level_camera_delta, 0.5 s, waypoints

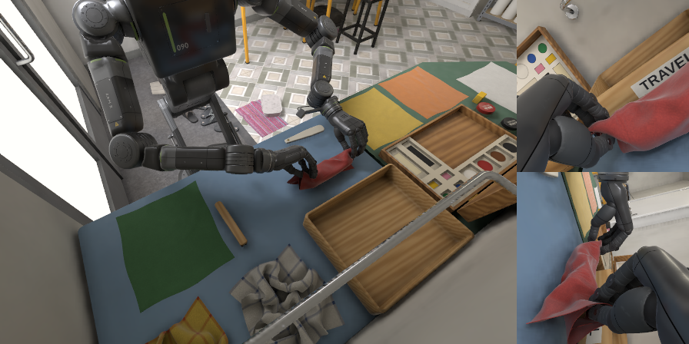R 130 597 408, 65 72 -26, 64 -33 69, 0, tips 15 39 126, 22 50 126, 4 48 126, -13 47 122, -28 49 109. L 285 622 501, 32 79 -53, -41 62 67, 0, tips 15 -42 123, 21 -56 125, 4 -56 124, -13 -52 122, -27 -54 109. Base. Camera 663, -2 82 57, 100 2 0

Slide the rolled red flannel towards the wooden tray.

R493508512505497499500t501518494i499491496m500495498r500500500l500501500 L498505503t501494498i500504498m500502499r500500500l500500500 B500500500
